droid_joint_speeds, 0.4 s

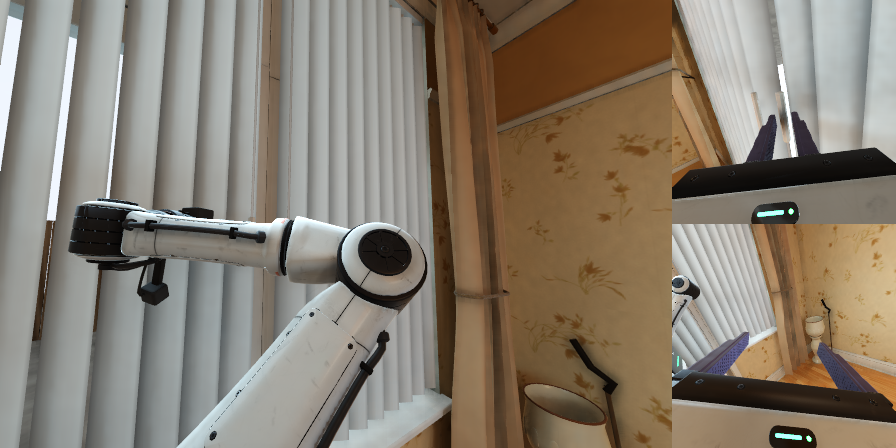R joints -8 47 69 127 -56 85 0, 328 -329 1140, 66 74 -14, 66 -66 -36, 128. L joints 127 -1 44 128 -56 -101 -85, 231 608 1350, 71 71 0, -71 71 0, 29. Torso joints 284. Camera 118 72 1334, 55 83 9, 83 -55 0

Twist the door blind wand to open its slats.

[0.00, 0.00, 0.00, 0.00, 0.00, 0.00, 0.00, 0.00, -0.02, 0.02, 0.11, -0.08, 0.10, 0.08, 0.02, 0.78, 0.000]
